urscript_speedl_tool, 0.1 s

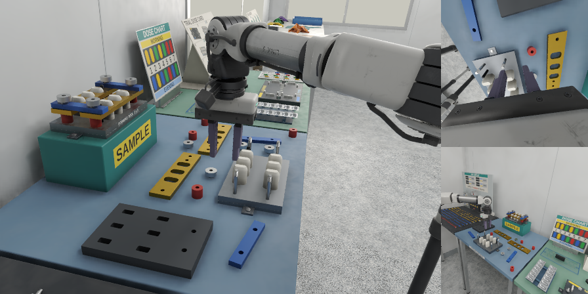R 21 319 638, 0 100 0, -97 0 24, 35. Base. Camera 429, 2 44 90, 100 -4 0

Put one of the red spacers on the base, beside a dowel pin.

speedl(in_tool([0.022, 0.128, 0.085, 0.00, 0.00, 0.00]), a=5)
rq_move(175)
set_base([0.000, 0.000, 0.00])
